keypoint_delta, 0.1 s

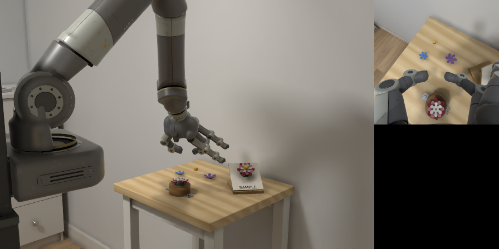R 3 390 1417, 17 83 54, 95 0 -30, 34, tips 0 -30 158, 30 125 157, 0 27 160, -30 124 157. Base. Camera 500, 0 20 98, 100 0 0

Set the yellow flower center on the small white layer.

R508502542499500503507500498t500500500i500500500m500500500r500500500 B500500500
